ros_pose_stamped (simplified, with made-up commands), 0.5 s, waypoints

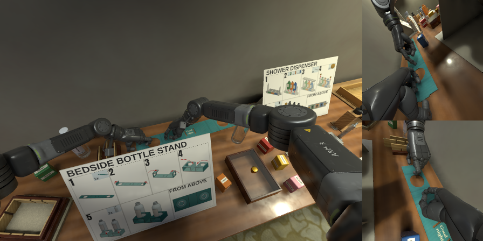R 494 1 22, -27 -8 -96, 49 85 -21, 0, tips 33 78 94, 30 109 121, 5 40 64, -10 38 59, -22 38 54. L 473 178 -1, 2 -8 -100, -33 94 -8, 29, tips 16 -16 107, 16 -77 107, 6 -44 75, -10 -40 66, -21 -39 60. Base. Camera 70 -1 672, 64 -2 -76, -2 -100 0
right_pose: {position: {x: 0.4941, y: 0.0007, z: 0.0223}, orientation: {x: -0.265, y: -0.954, z: 0.075, w: 0.121}}
right_gripper: {position: 0.0000}
right_thumb: {thumb_x: 0.0332, thumb_y: 0.0780, thumb_z: 0.0941}
right_index: {index_x: 0.0296, index_y: 0.1089, index_z: 0.1212}
right_middle: {middle_x: 0.0053, middle_y: 0.0401, middle_z: 0.0642}
right_ring: {ring_x: -0.0097, ring_y: 0.0380, ring_z: 0.0586}
right_little: {little_x: -0.0223, little_y: 0.0379, little_z: 0.0542}
left_pose: {position: {x: 0.4733, y: 0.1785, z: -0.0009}, orientation: {x: -0.165, y: 0.985, z: -0.040, w: 0.005}}
left_gripper: {position: 0.0292}
left_thumb: {thumb_x: 0.0164, thumb_y: -0.0162, thumb_z: 0.1068}
left_index: {index_x: 0.0162, index_y: -0.0770, index_z: 0.1071}
left_middle: {middle_x: 0.0061, middle_y: -0.0437, middle_z: 0.0747}
left_ring: {ring_x: -0.0097, ring_y: -0.0399, ring_z: 0.0663}
left_little: {little_x: -0.0212, little_y: -0.0389, little_z: 0.0598}
base: {forward: 0.0000, left: 0.0000, turn_left: 0.000}

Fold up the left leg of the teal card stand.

right_pose: {position: {x: 0.4899, y: -0.0019, z: 0.0121}, orientation: {x: -0.265, y: -0.953, z: 0.083, w: 0.122}}
right_thumb: {thumb_x: 0.0331, thumb_y: 0.0788, thumb_z: 0.0941}
right_index: {index_x: 0.0277, index_y: 0.1089, index_z: 0.1217}
right_middle: {middle_x: 0.0053, middle_y: 0.0404, middle_z: 0.0649}
right_ring: {ring_x: -0.0097, ring_y: 0.0376, ring_z: 0.0583}
right_little: {little_x: -0.0222, little_y: 0.0380, little_z: 0.0541}
left_pose: {position: {x: 0.4767, y: 0.1673, z: -0.0042}, orientation: {x: -0.165, y: 0.985, z: -0.040, w: 0.005}}
left_gripper: {position: 0.0293}
left_thumb: {thumb_x: 0.0154, thumb_y: -0.0162, thumb_z: 0.1067}
left_index: {index_x: 0.0161, index_y: -0.0775, index_z: 0.1072}
left_middle: {middle_x: 0.0061, middle_y: -0.0439, middle_z: 0.0745}
left_ring: {ring_x: -0.0098, ring_y: -0.0400, ring_z: 0.0665}
left_little: {little_x: -0.0213, little_y: -0.0389, little_z: 0.0593}
base: {forward: -0.0001, left: 0.0000, turn_left: 0.000}
